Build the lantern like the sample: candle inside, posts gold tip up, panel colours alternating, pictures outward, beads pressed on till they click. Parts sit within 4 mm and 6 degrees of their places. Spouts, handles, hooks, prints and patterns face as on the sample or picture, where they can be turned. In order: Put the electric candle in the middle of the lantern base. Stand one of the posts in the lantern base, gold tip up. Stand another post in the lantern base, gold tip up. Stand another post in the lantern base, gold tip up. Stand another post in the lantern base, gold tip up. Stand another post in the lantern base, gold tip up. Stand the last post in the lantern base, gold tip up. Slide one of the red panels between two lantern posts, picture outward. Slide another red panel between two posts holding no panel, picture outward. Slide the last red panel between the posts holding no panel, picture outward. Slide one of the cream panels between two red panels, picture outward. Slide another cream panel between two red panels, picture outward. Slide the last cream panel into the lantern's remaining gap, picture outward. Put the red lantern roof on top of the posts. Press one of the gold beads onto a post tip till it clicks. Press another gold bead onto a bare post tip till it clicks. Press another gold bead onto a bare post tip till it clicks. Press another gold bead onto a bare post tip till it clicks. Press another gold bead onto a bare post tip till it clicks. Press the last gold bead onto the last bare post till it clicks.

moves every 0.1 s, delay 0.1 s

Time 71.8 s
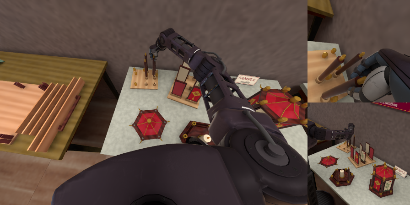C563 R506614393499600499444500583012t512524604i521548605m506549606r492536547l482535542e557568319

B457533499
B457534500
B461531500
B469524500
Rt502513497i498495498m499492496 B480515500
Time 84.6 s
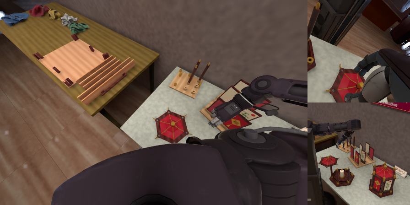C562 R577610285499600499412498453041t513512604i519566605m506567605r492534555l482533550e619529251

hold
hold
R499499506500504500500
R499499515500509500500
R499500527500515500500
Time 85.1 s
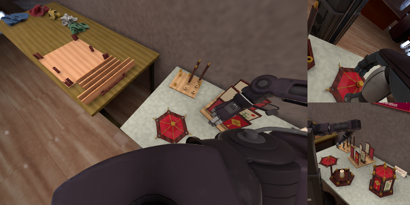C562 R577610287499600499410498456041t513512604i519566605m506567605r492534555l482533550e619529251

R499500537500521500500
R499499547500527499500
R499499554500531499500
R499499557501532500500
R499499558501533500500
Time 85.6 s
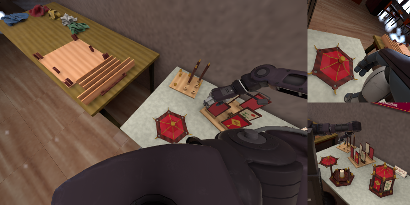C562 R577609308499600499400499498041t513512604i519566605m506567605r492534555l482533550e619535256

R499498558501533499500
R499498558501533499500
R499498558501533499500
R499499557501533499500
R499499557501534499500
